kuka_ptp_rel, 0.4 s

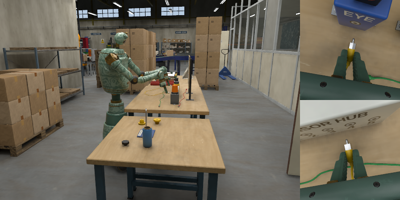R joints 43 -14 -22 64 28 -104 57, 588 -29 914, 35 1 -94, 2 -100 -1, 13. L joints 39 20 9 69 50 -105 19, 580 437 915, 35 0 -94, 2 -100 0, 13. Torso joints 399. Base. Camera 787 -2437 1406, -15 96 -23, 99 16 -1

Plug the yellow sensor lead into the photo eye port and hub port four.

R: PTP_REL {A1 2.58, A2 1.09, A3 0.94, A4 -3.17, A5 0.79, A6 1.78, A7 -1.93}
R: GRIP(0.0)
L: PTP_REL {A1 4.38, A2 0.49, A3 -1.86, A4 -6.88, A5 -1.86, A6 3.81, A7 -2.31}
L: GRIP(0.1)
